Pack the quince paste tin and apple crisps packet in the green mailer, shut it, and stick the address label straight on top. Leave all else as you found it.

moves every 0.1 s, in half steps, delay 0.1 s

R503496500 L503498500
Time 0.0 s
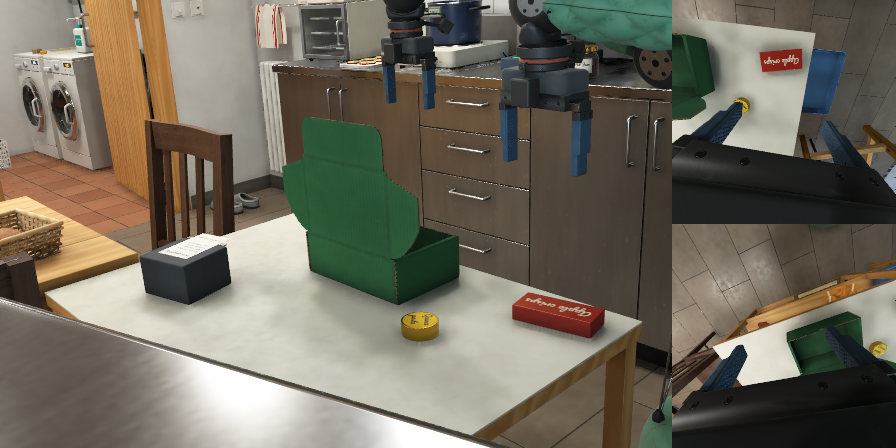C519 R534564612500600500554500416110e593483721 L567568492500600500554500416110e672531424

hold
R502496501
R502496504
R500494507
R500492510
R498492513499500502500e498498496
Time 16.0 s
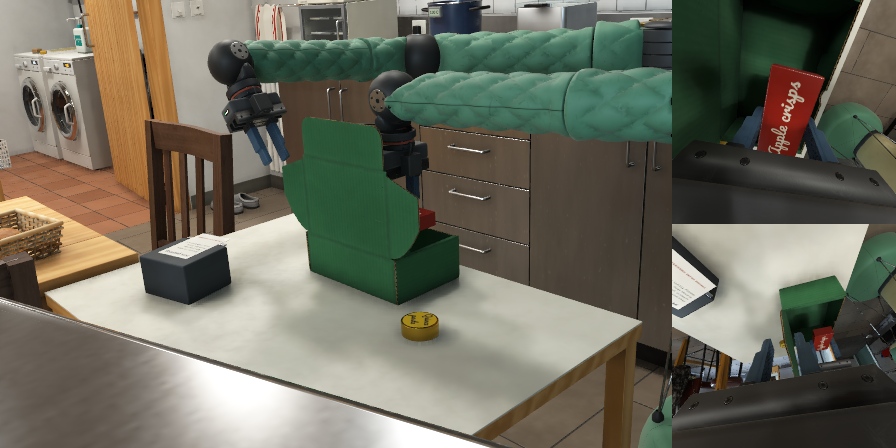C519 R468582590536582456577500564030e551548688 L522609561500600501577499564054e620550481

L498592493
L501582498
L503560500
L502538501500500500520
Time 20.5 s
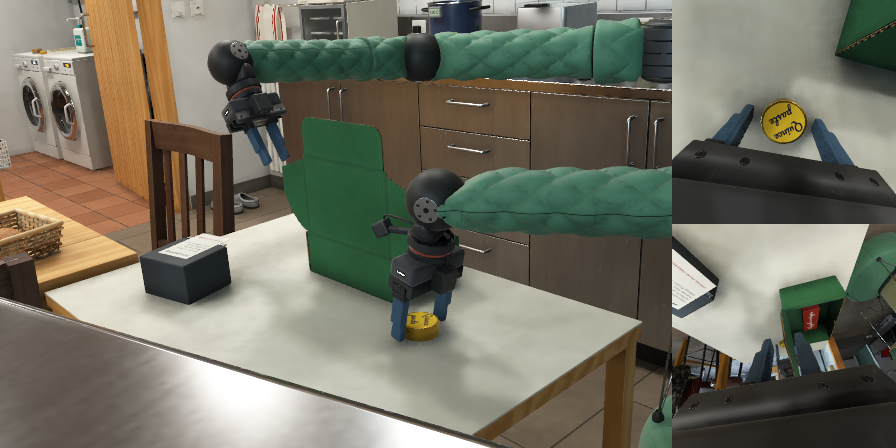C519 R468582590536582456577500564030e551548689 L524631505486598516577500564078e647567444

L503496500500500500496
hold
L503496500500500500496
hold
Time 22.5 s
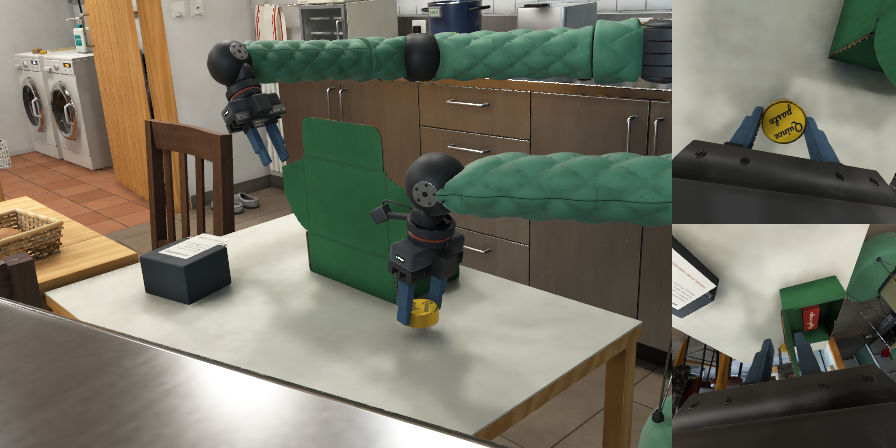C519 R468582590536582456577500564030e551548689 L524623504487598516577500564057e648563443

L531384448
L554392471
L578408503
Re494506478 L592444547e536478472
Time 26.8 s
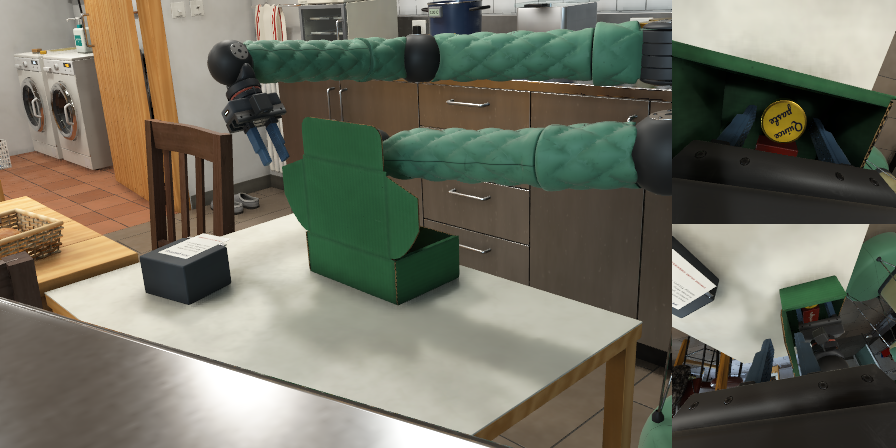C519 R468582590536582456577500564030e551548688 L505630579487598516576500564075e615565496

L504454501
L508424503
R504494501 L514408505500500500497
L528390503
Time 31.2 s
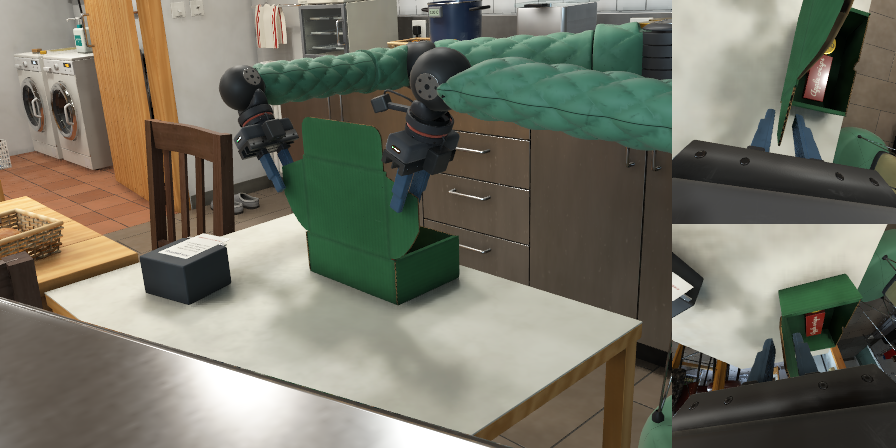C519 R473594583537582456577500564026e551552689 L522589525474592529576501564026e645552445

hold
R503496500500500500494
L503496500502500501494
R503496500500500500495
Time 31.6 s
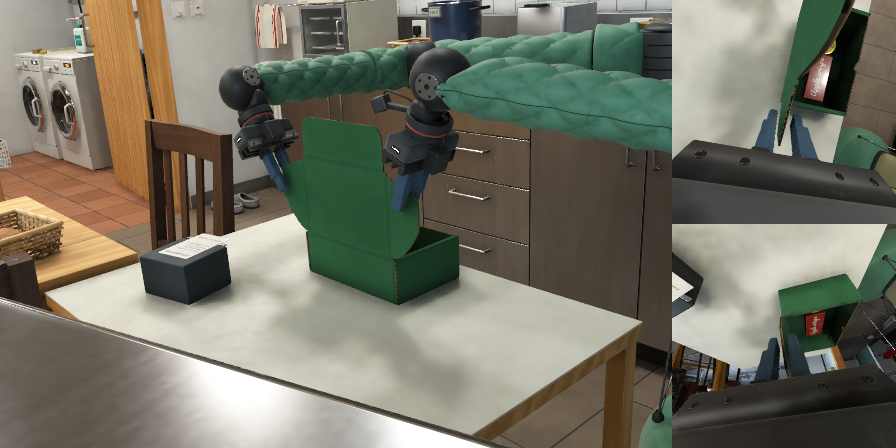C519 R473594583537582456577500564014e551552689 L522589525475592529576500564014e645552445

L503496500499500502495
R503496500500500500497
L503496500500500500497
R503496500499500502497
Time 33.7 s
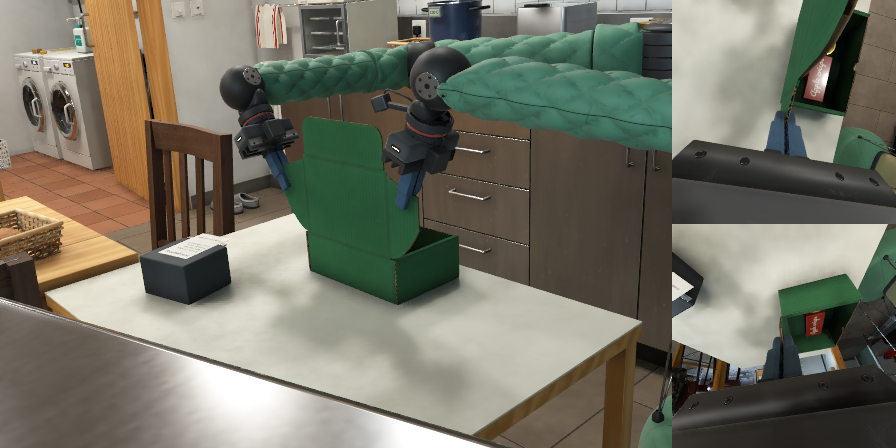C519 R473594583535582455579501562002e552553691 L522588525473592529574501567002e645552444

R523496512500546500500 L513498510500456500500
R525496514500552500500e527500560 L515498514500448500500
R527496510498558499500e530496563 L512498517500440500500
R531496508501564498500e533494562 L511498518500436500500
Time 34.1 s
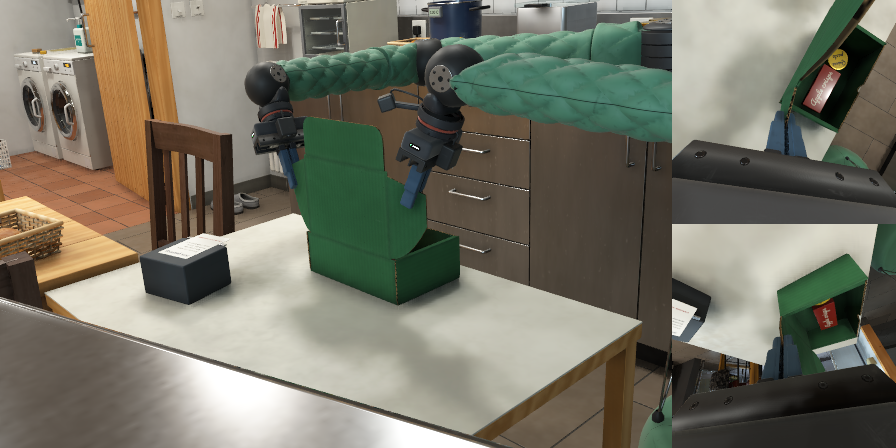C519 R477594585519582446594501535002e557553702 L524588527466592520551501586002e646549443

R534496505501568498500e532496557 L507500520500432500500
R536496502500570500500e528494549 L506498522500430500500
R538496496501570498500 L503498522501428498500
R536496492501568498500 L500498523501430498500
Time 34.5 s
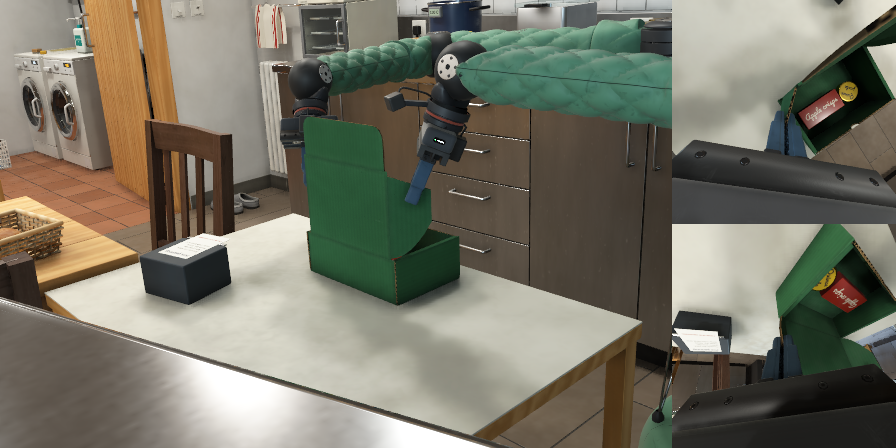C519 R484594586491582443599501486002e565550717 L525589531460592502505501600002e644544446

R534496488501568498500 L497500520501430498500
R532496484500564500500 L497500520500434500500
R529496482498562499500 L494500518500438500500
R526498482498556499500e484492475 L492500517500444500500
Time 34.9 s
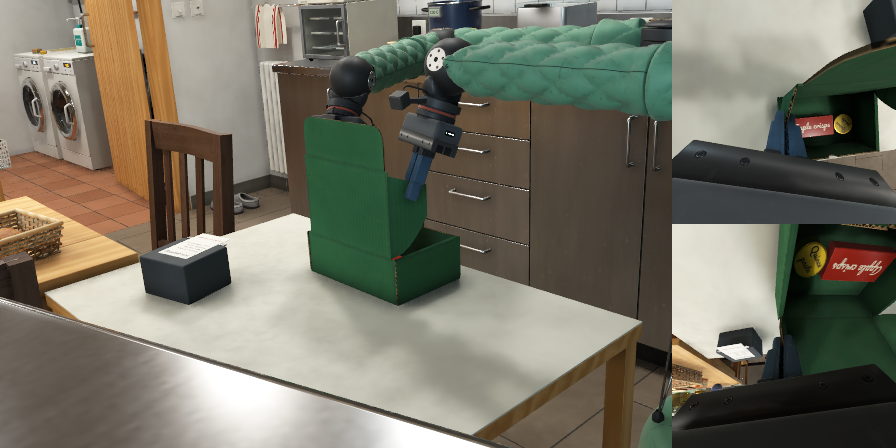C519 R490594584465582454581501441002e569549721 L525588535464592483457500590002e636540455

R524500485495546504500 L497502518498452506500
R524504491490538510500 L506504519492460514500
R523510500484522515500 L513508520487478518500
R520512507481508518500 L518510519483492520500
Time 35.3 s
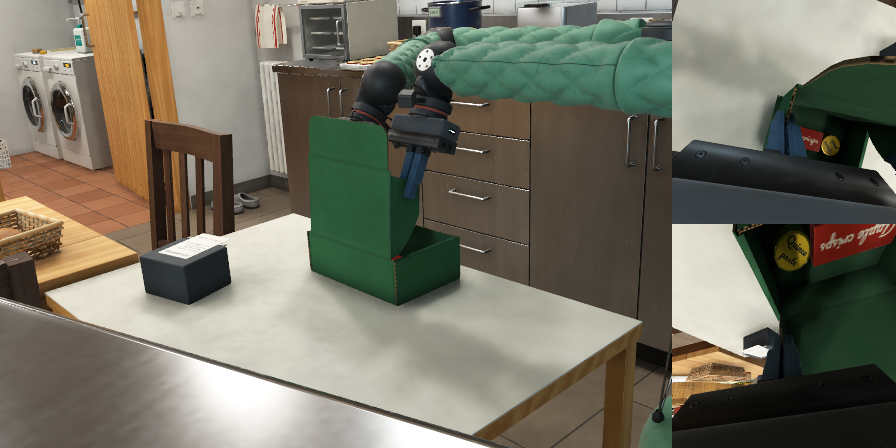C519 R494595582446575462557499418002e568549721 L525589539465587467430499571002e630537465

R519516512480500523500 L521514518480500523500
R518518513479498524500 L523516520479500524500
R516522512479498524500 L522518517478500526500
R514522511478498526500 L522520517477500528500
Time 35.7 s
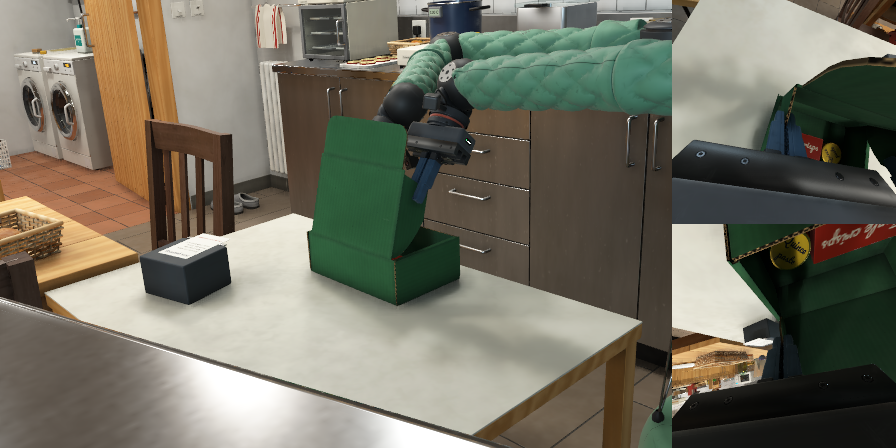C519 R497598584436561453557497418002e573552727 L528592542452576456430497571002e630536465

R516524509478500526500 L520522517477502528500
R514524508479500524500 L518522516478500526500
R512524507480500523500 L518522513479500524500e480504530
R511522506483498520500 L516520512480500520500e478484539
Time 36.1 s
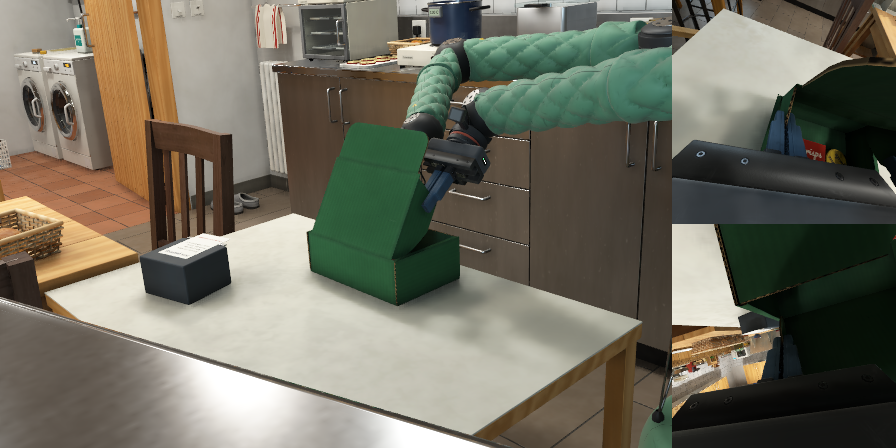C519 R500604586425536445558495418002e579558734 L532598546438555444431494572002e627535470

R509520504485498516500 L513518510482500517500e479464544
R508516503488498513500 L510516507486500515520e479456552
R506510502494500508500 L506508505493500510500e485472536
Le491496518
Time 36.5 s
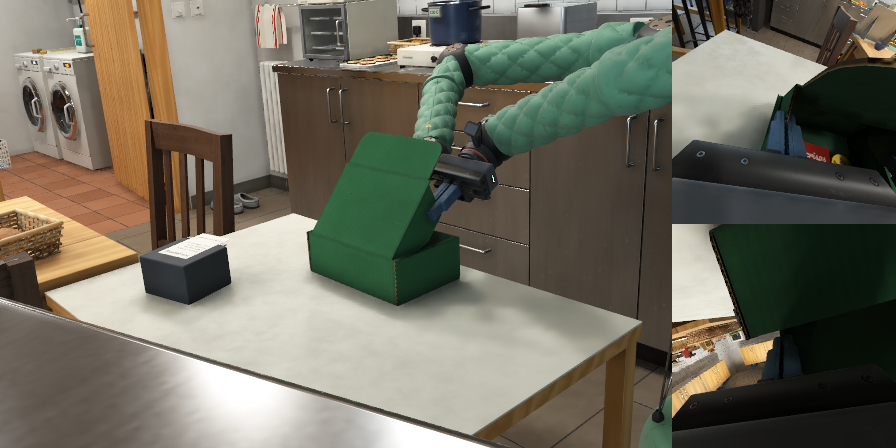C519 R501607587422522442559494419002e581562735 L534601547432542439431493572015e624526478

hold
L504496501
L516488512
L532478524500504497500e496474519
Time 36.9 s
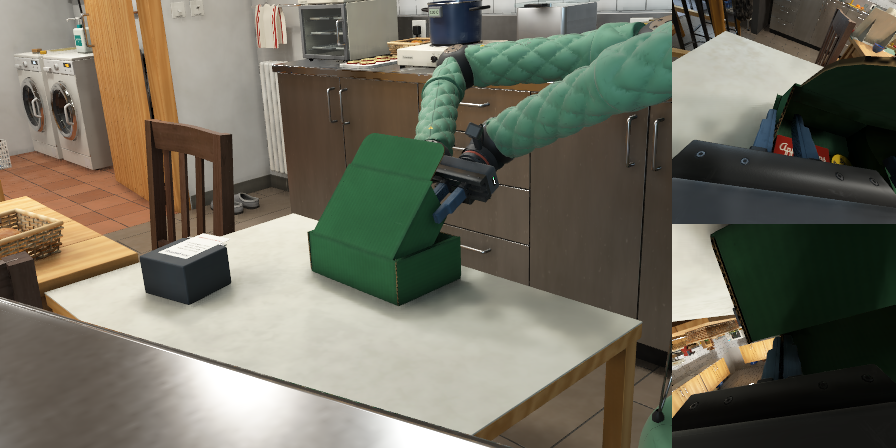C519 R501607587422522442559494419002e581562735 L534601547433542439431493572022e624526478

L549462524498518486500e514446498
L560450513496532472506e538434463
L562446491496546459500e564434428
L551448476496554452510e578436416
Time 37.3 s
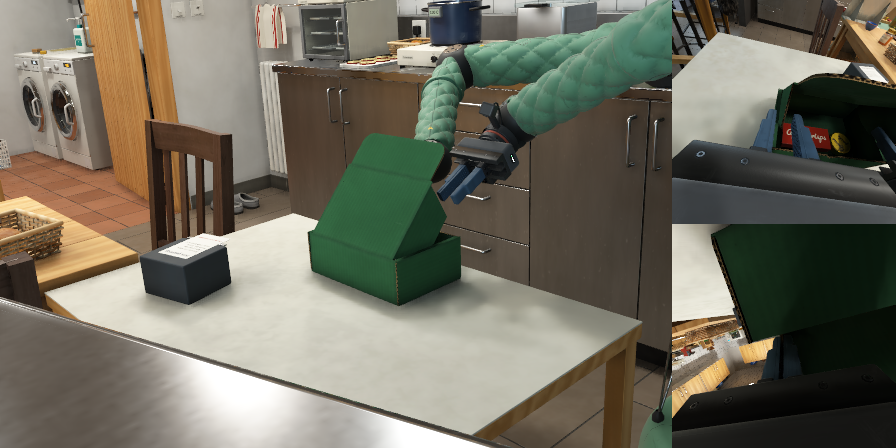C519 R501607587422522442559494419002e580562735 L546593551430552452447506584028e631512471

L537446470497560448500
L522446474498562446504
L504448478497562448500
L490448483497560450504e542472471
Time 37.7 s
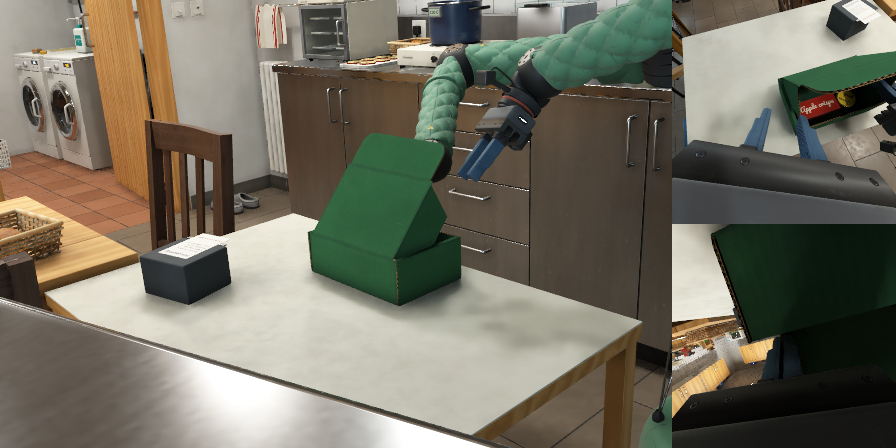C519 R501607587422523442559494419002e581562735 L550584546437574475486520597036e645503458

L478448486497558450500e521472496
L470448490496556452504
L456452499496556452500
L442458514497556450503
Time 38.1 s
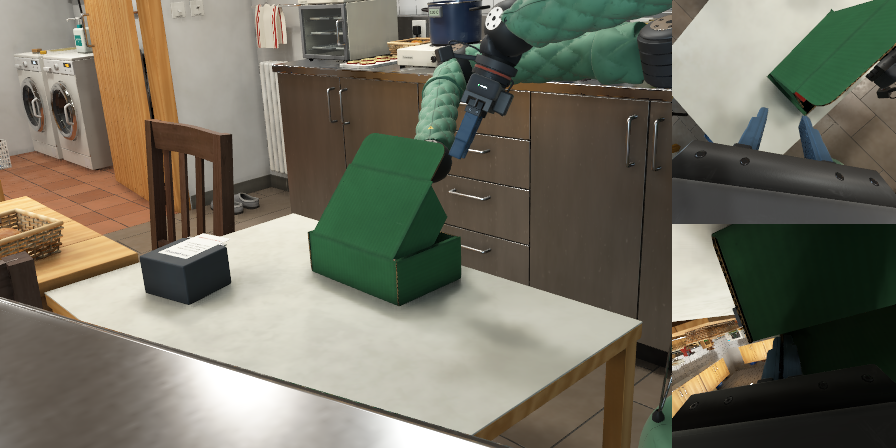C519 R501607587422522442559494419002e581562735 L545574544460591494533521592044e651496455

L424472535498554453500
L410488560499546462500
L406504572498540469500
L412512574496532475500
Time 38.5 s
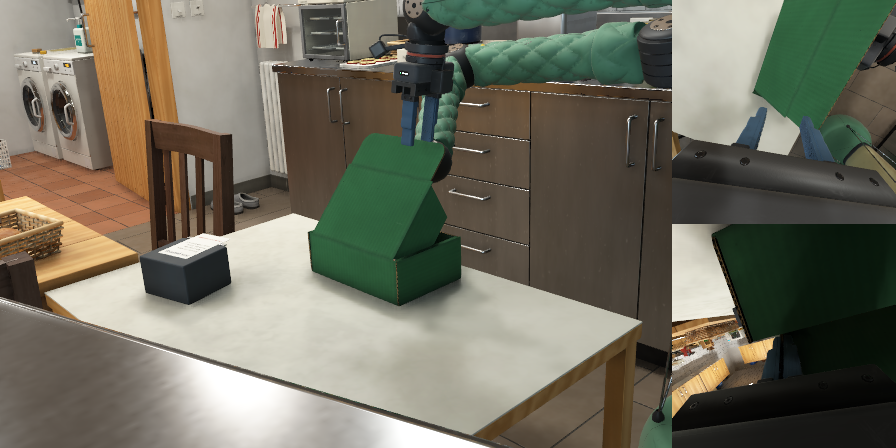C519 R501607587422522442559494419002e581562735 L526570554492600501570505572047e631507476

L442530561498522483500
L481548546498510493500
R502498497501500498500 L508556529
L523550522
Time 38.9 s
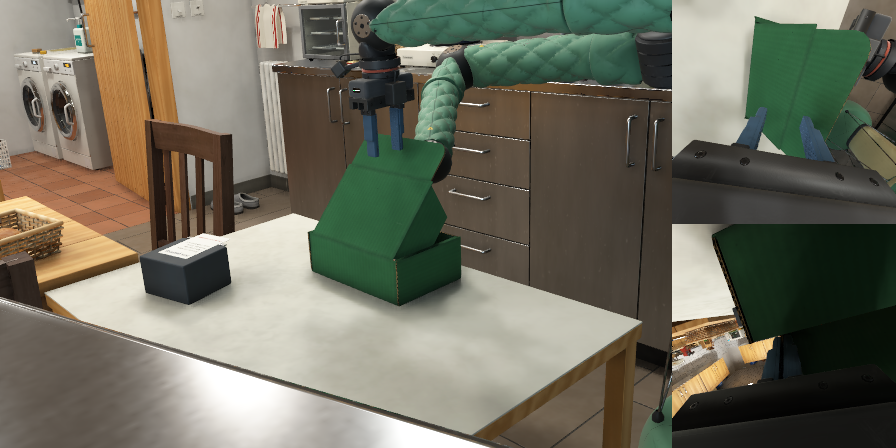C519 R501608587422522442559494419002e581562735 L519577565501600500577499564047e622514490

L519546514
L510554507499500502497
L496554495495500506500
L486548485490500513494e489516514
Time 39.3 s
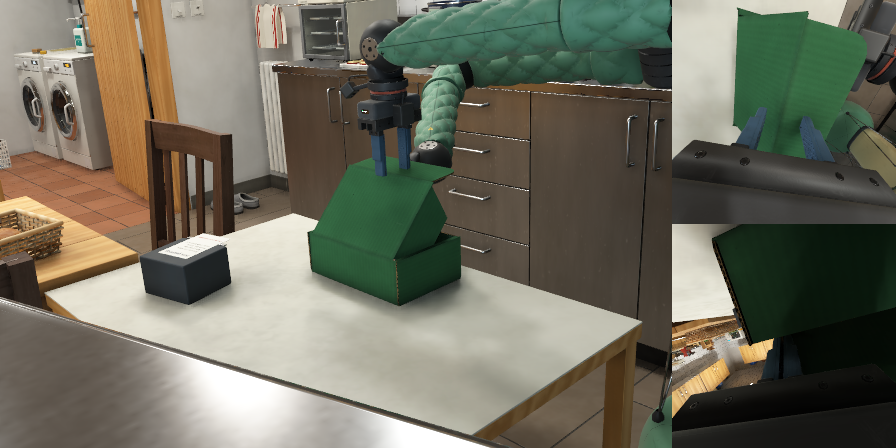C519 R501608587422523442559494419002e581562735 L521588567500600500577500564045e621519489

L483534480479500524494
L483526482470500537494
L490510487464500541494
L491502488467498538494
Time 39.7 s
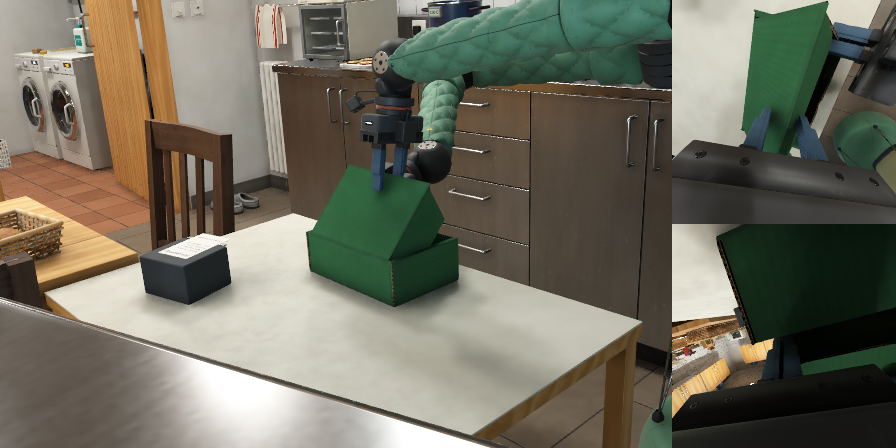C519 R500608587422523442558495419002e580562735 L518593565479596483574527561034e622511491

L494498491478498526494
L498498493490500513494
L499498494496500505495
hold
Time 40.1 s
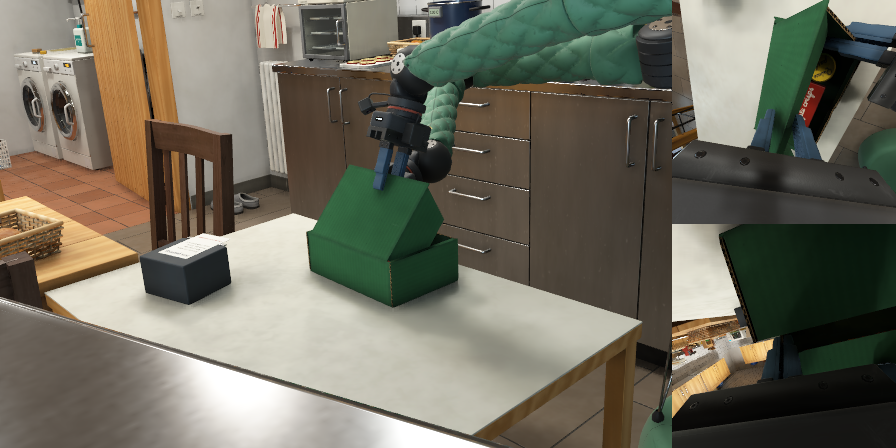C519 R501608587422523443558495419002e580562734 L517593564468591474570541558025e623507494

hold
R506496499498498499520
hold
hold
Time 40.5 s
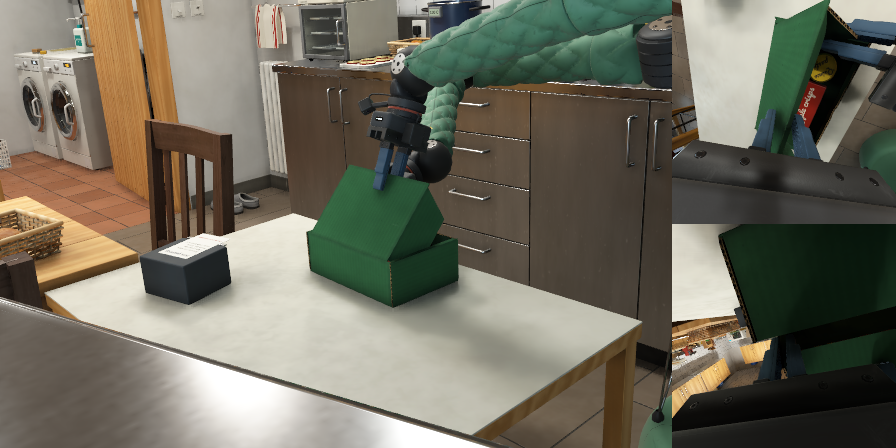C519 R501608587422524442558495419022e580562735 L517593564468591474570541558024e623506494

R502496501497498500500
R505494504 L501498496
R519492514 L502498494500502500500
R528484533 L503498490500506500500
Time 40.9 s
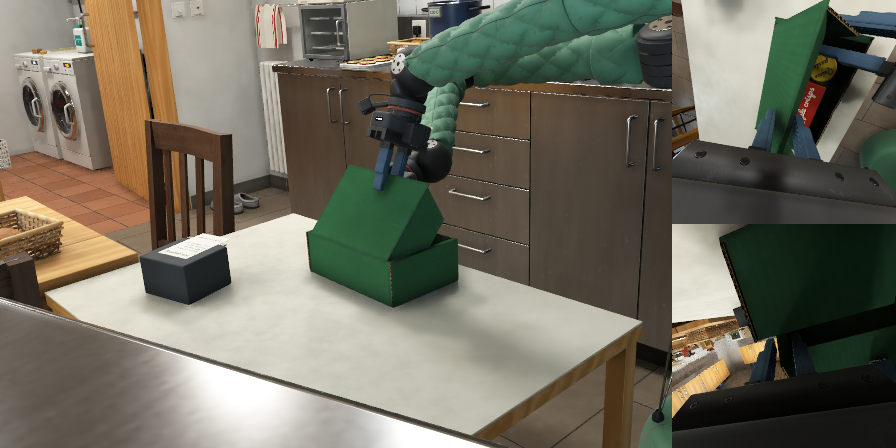C519 R502608587422523441559494419022e581562735 L517593564468591474570541558024e623506494

R520470563498498499500 L506498489499508502500
R504460578501498496500 L506500492498506503500
R480462570508498489500 L508506499495504506500
R462468554514500481500 L511514498493500510500
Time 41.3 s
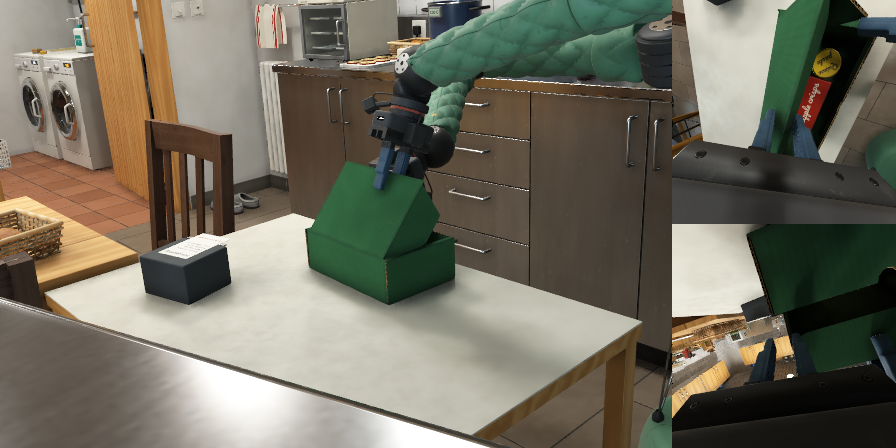C519 R505602599424525441560493420023e590557744 L517593563466590475573543554025e624506492

R454474538517498478500 L510516503490500513500
R455476534517498478505 L512516504490500513500
R457476530518498476500 L512518507488500513500
R461476528519498474500 L512520507486500515500
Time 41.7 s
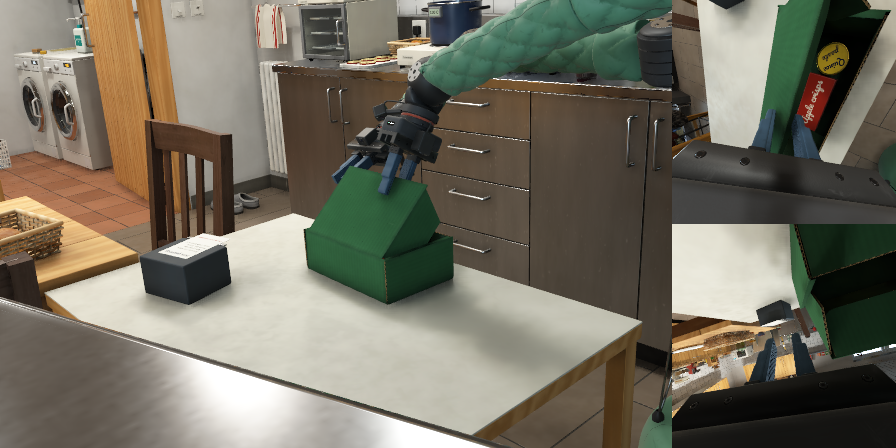C519 R495598608430543444560493420026e594554748 L519596563458585469568552551025e624504493

R462476527521498476500 L512522507487500518500
R462478527521496476500 L512522507487500518503
R464478525518496476500 L516530509484500521500
R469480524517498478500 L519536512484498521504e478522539
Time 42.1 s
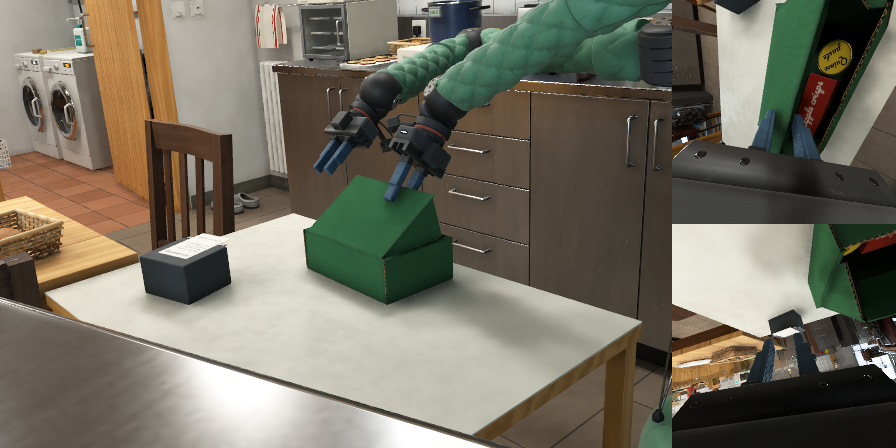C519 R487594614440562449560493420027e592553746 L521601565447576461561565545025e623501498

R482486517511500486500 L524528515500500500500e484536505
R495492506505500494500 L525512516519500474500
R503494500 L523498512534500458500
L522500514536500455504
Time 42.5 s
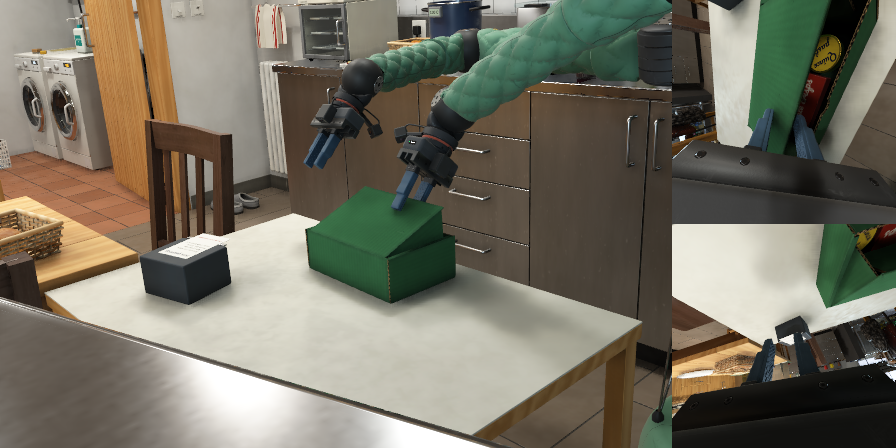C519 R483592617447570453560492420027e589552743 L525605568455583467566556549030e622506496

L519506512538500453500
L514512511536500452500
L511518508536500455500
L511522508536500455504
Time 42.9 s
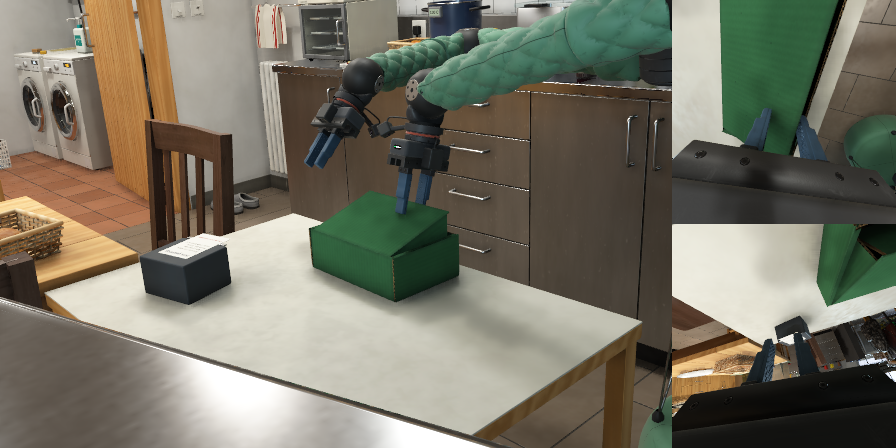C519 R483592617447570453560492420027e589552744 L528607570485598489579518559037e621520487

L509526504533500460500
L508528503525502466500
L506524502517500478500
L504516501508500489500
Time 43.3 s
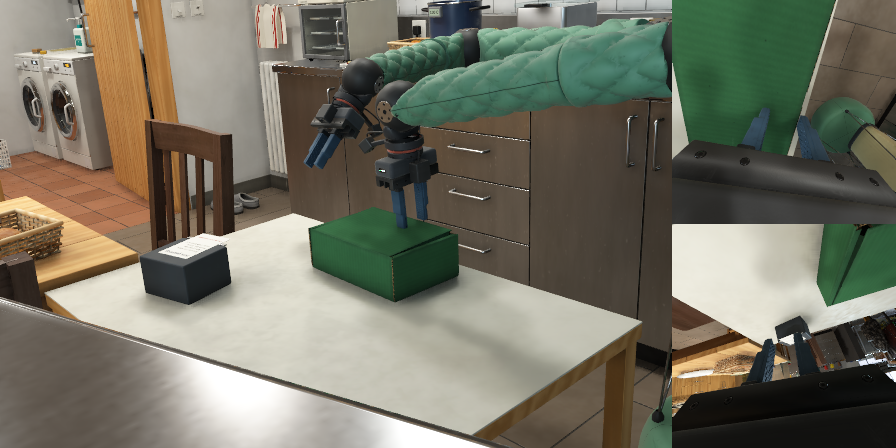C519 R483592617447570453560492420027e589552744 L529613571509599507580488559040e619534485

L504506501
L504504501501500498500
hold
hold
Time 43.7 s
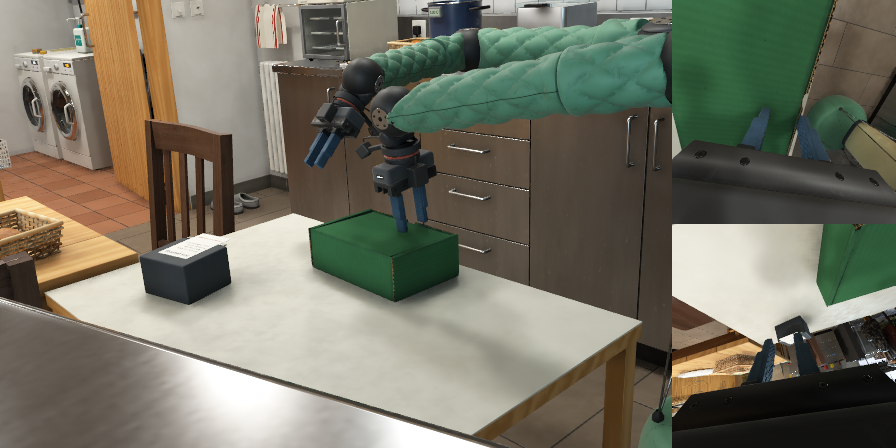C519 R483592617447570453560492420027e589552744 L529613571511599508579487559040e619535485

hold
R484502488509486514503 L504486501
R466508475518472529507e467504470 L506468499500500500500
R449514462526460542500e457506460 L508440486504500505500
R439512454530454550504e453510452 L516426469507500510496
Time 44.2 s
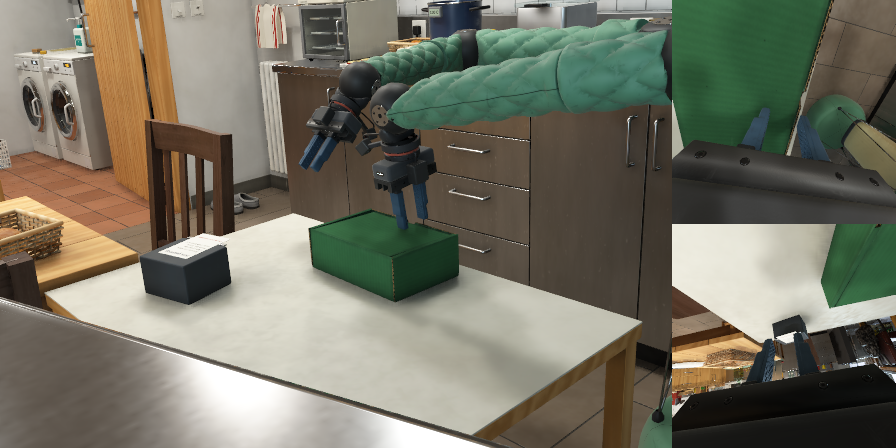C519 R478594614444567452570508429034e585552740 L530609571511599509580486559040e620532483

R438516453530450553500e451514448 L526436439514498521500
R436518449534448555505e451512446 L536454415520496530494
R437516450534448555500 L542468397522496534497
R439518452532450554504 L543470400522496534496
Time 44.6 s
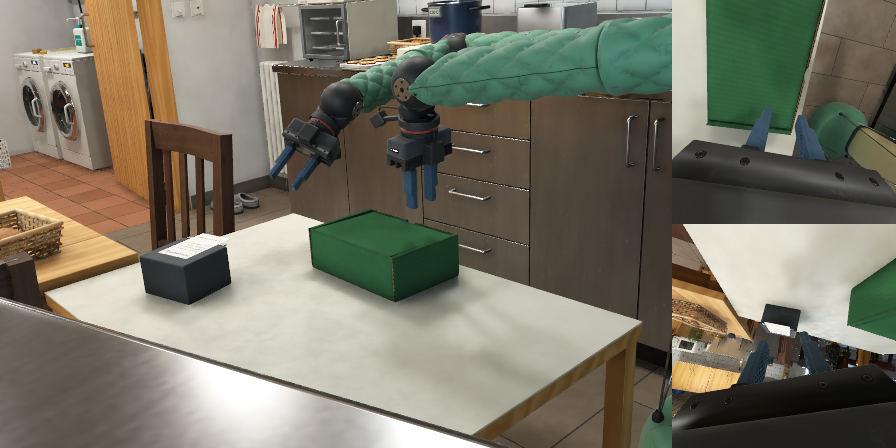C519 R464598604439558446579549463044e576554731 L535598557494598519580493559033e635528459

R438518456530450553500 L539472404523496532500e597532383
R442518457530452550504 L536474415523498530500e595534399
R447514460528458546500e455500436 L530480433518498523500e575532426
R456512465523464540500 L520486460509498514500e543528460
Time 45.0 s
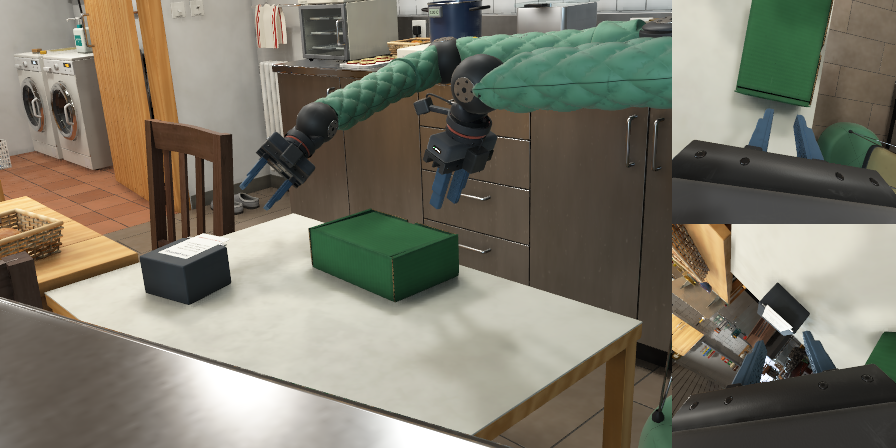C519 R452602596441551438565576500052e570556723 L541593540474591533580501560030e652531440

R461508468521466536500 L512488477506500509500e519522482
R463514470520468533500 L508492486504500505500
R464510468519468534500
R477506478515476526503
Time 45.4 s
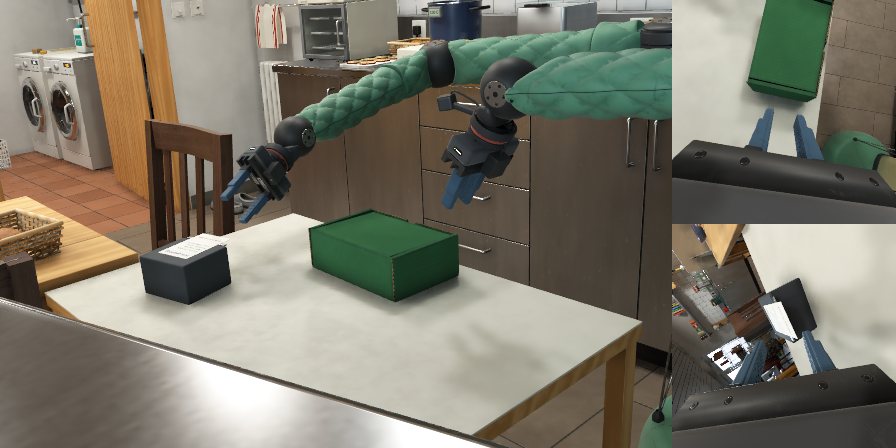C519 R442605589445546430537588530052e563559712 L544591533467587537579504561030e660534433

R493500490
hold
hold
hold
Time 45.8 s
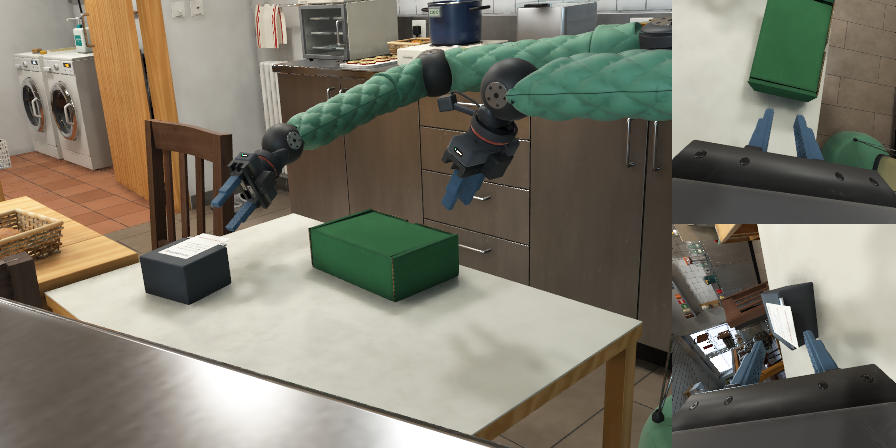C519 R439606587447545428527589537055e562560711 L544591533467587537579504561030e660534432

hold
hold
R503496500
hold
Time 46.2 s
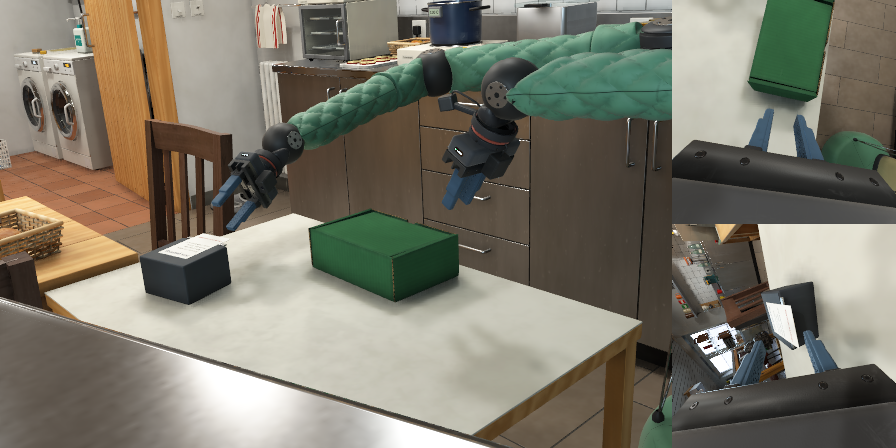C519 R439606587447545428527589537055e562560710 L544592533467587538579504561030e660534433

L503498500
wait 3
R498500489
R490506477
R482514464
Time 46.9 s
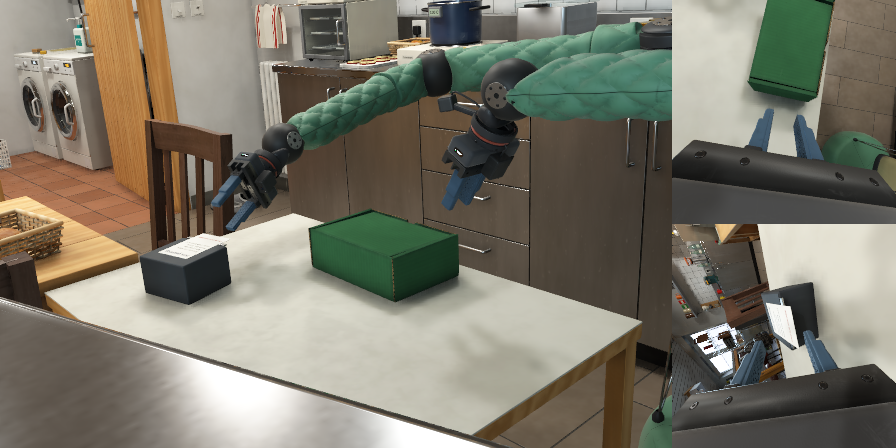C519 R438607586447545428527589537055e560561708 L544592533467587537579504561030e660534433

R477518460
R482516467500502500500
R488510476
R496500489
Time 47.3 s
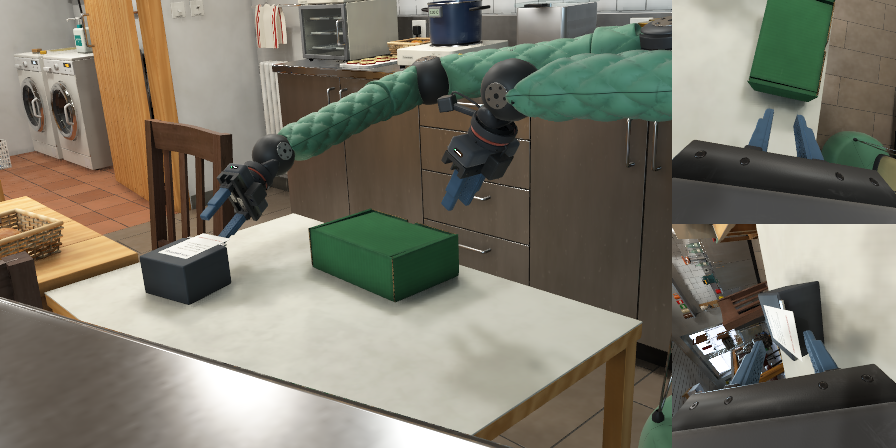C519 R433611579447546429527589536055e557564701 L543592533467587538579503561030e660534433

R502496494
hold
R504494498500500500494
R503494500
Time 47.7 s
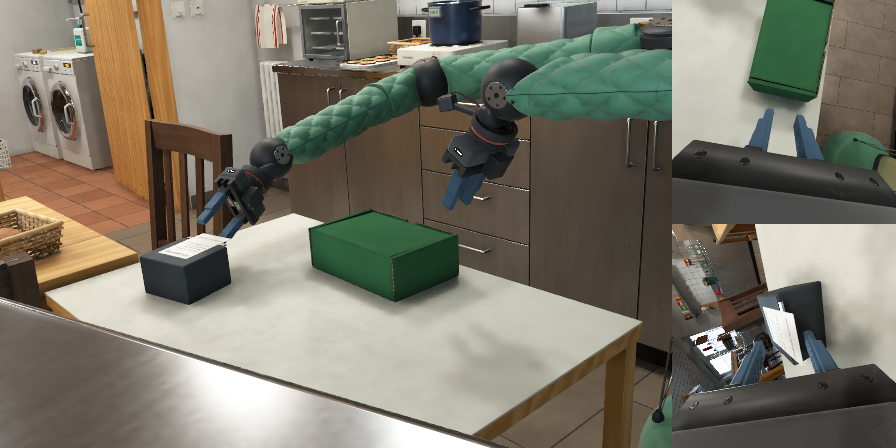C519 R433612578447545429527589536055e557564700 L544592533467587537579504561030e660534433

hold
hold
R504494501502500501494
hold
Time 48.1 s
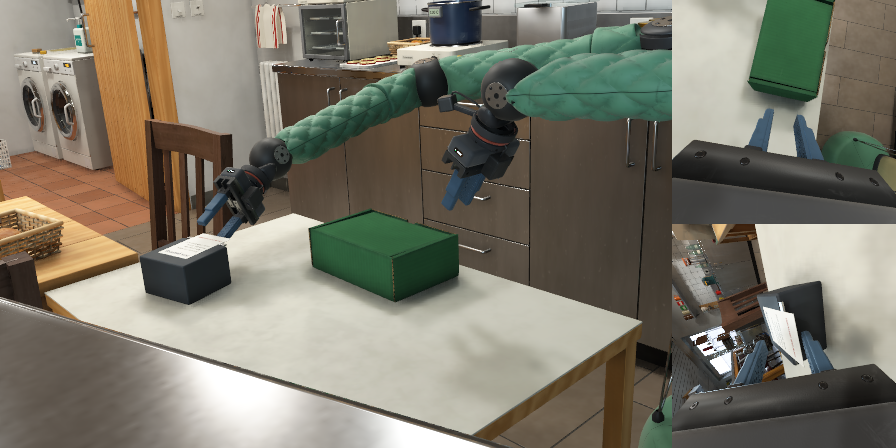C519 R433612578447546429527589536042e557564700 L543592533467587537579504561030e660534433

R504494498500500500494
hold
R504496498500500500494
hold
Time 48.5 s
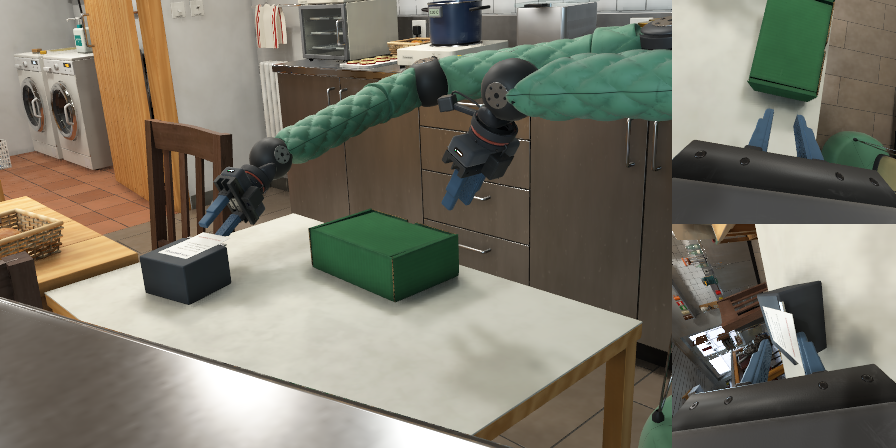C519 R433612578447546429527589536030e557564700 L543592533467587537579504561030e660534433

R503494500499500502494
hold
R504494501500500500494
hold
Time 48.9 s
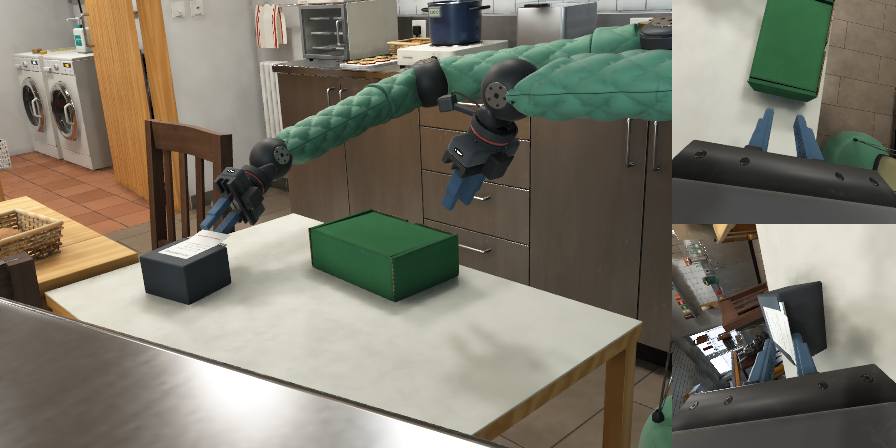C519 R433612578447545428527589536025e557565700 L544592533467587537579504561030e660534433

R504494498500500500494
hold
R504496498502500501496
hold
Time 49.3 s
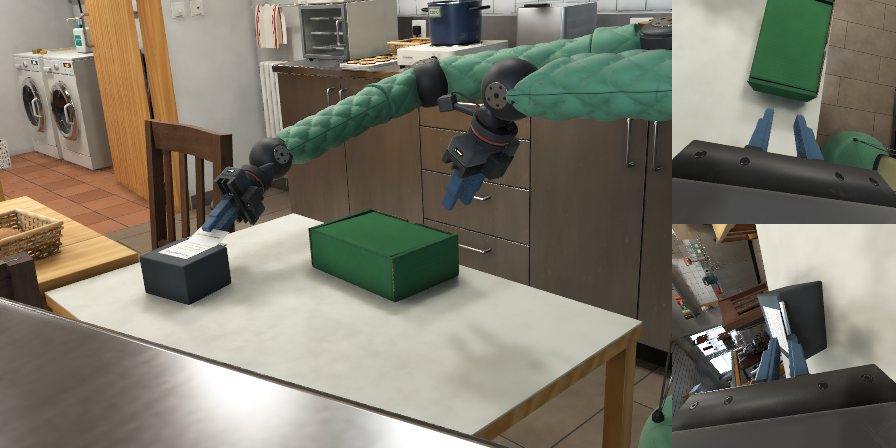C519 R433612578447545428527589536007e557565700 L544592533467587538579504561030e660534433

R503494500500500500497
hold
hold
hold
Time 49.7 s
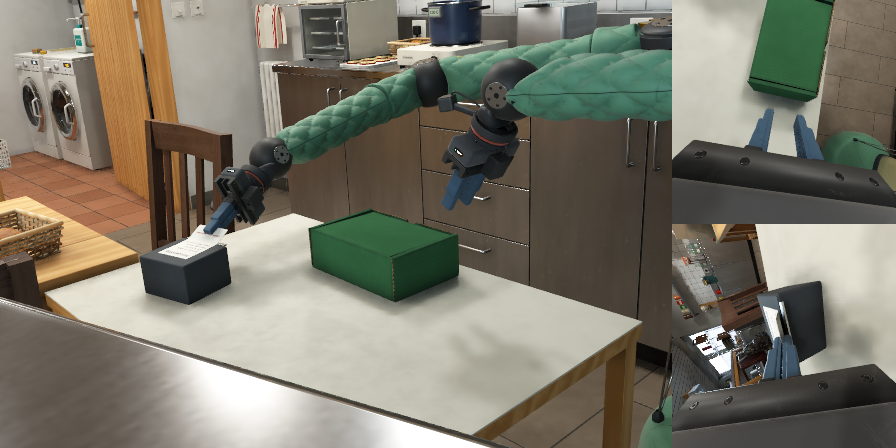C519 R433612578447545428527589537000e557565700 L544592533467587537579504561030e660534433

R510486510
R519476522
R530458537
R537442540
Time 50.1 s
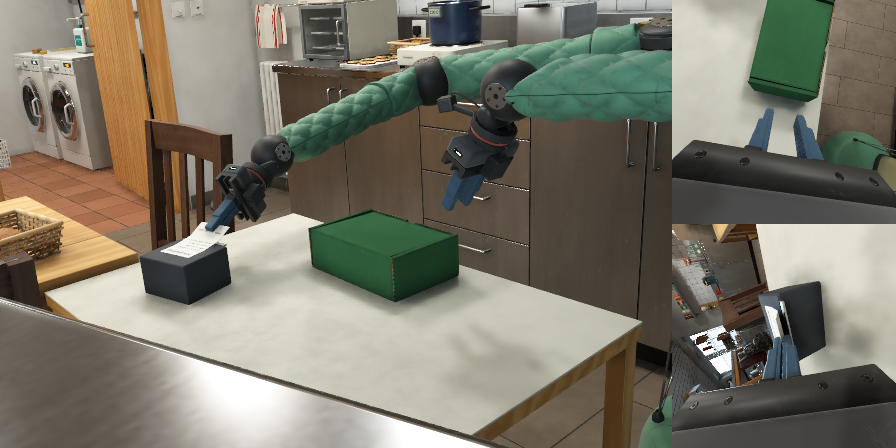C519 R434610580447545429527589536000e558564703 L543592533467587538579503561030e660534433

R546428545e520470543
R558428536501502498500
R581442515504506498500
R603468489506510495500
